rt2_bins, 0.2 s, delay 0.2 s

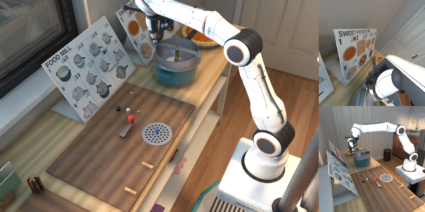R 688 -265 187, 0 -2 -100, 17 -98 2, 9, tips 21 50 177, 34 79 178, 9 82 177, -14 61 80, -31 59 72. Camera 67 851 999, 34 -63 -70, -88 -47 -1

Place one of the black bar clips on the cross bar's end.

0 128 128 128 128 128 128 239 127 121 130 129 132 129 128 132 129 128 128 128 128 128 128
